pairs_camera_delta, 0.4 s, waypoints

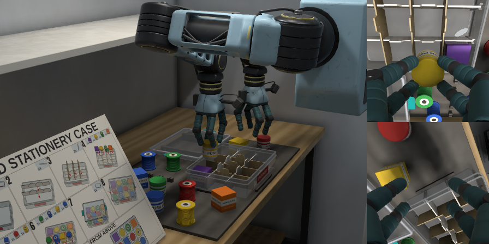R 207 19 1510, 1 96 30, 53 25 -81, 51, tips 19 -34 131, 19 33 131, -19 33 131, -19 -33 131. L 73 48 1382, 1 95 30, -47 27 -84, 22, tips 19 19 130, 19 -19 130, -19 -20 130, -19 20 130. Base. Camera 580, -1 -95 -30

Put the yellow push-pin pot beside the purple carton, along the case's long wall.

R: position x=+0 y=+0 z=+0 rotation rx=+0.1 ry=+0.0 rz=+0.0 grip=+1 thumb thumb_x=+0 thumb_y=+1 thumb_z=+0 index index_x=+0 index_y=+0 index_z=+0 middle middle_x=+0 middle_y=+0 middle_z=+0 ring ring_x=+0 ring_y=+0 ring_z=+0 | L: position x=+1 y=+39 z=+11 grip=-15 thumb thumb_x=+0 thumb_y=-4 thumb_z=-1 index index_x=+0 index_y=+8 index_z=-3 middle middle_x=+0 middle_y=+9 middle_z=-3 ring ring_x=+0 ring_y=-9 ring_z=-3 | base forward=+0 left=+0 turn_left=+0.0
